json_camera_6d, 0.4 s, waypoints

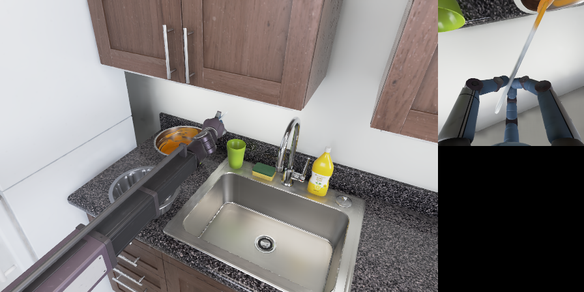R -4 -113 1259, 19 -43 88, -68 -71 -19, 2, tips 0 -12 143, 5 5 141, -6 6 142. Camera 1759, 1 -83 -56
{"arm": {"position": [-0.004, -0.113, 1.259], "rotation": [-0.706, 0.563, 0.429, -0.681, -0.707, -0.193], "gripper": 0.002, "thumb": [0.000, -0.012, 0.143], "index": [0.005, 0.005, 0.141], "middle": [-0.006, 0.006, 0.142]}}

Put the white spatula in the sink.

{"arm": {"position": [-0.002, -0.202, 1.199], "rotation": [-0.706, 0.563, 0.430, -0.681, -0.707, -0.193], "gripper": 0.001, "thumb": [0.000, 0.003, 0.134], "index": [-0.009, -0.005, 0.130], "middle": [0.009, -0.008, 0.130]}}
